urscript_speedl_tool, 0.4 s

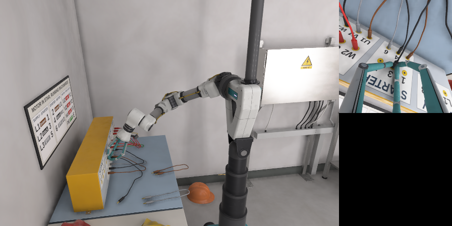R -356 696 1119, -56 83 -5, 9 0 -100, 6, tips 0 -14 198, 8 5 198, 1 5 196. Base. Camera 1675, -1 36 93, 100 3 0

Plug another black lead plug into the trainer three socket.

speedl(in_tool([0.006, 0.001, -0.005, 0.01, 0.01, 0.01]), a=5)
rq_move(240)
set_thumb([0.000, -0.057, 0.018])
set_index([0.067, 0.040, 0.031])
set_middle([-0.048, 0.039, 0.029])
set_base([0.001, 0.000, 0.001])
